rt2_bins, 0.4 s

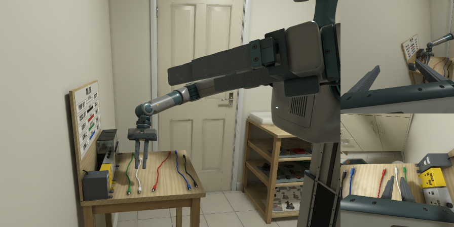R 624 -246 932, 10 53 -84, 98 -19 0, 22. L 513 299 1349, 69 -68 -23, -72 -68 -16, 128. Base. Camera 613 656 1380, -13 -96 -23, -99 13 0

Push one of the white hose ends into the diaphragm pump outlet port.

0 130 134 116 127 127 149 211 128 128 128 128 128 128 0 128 128 128
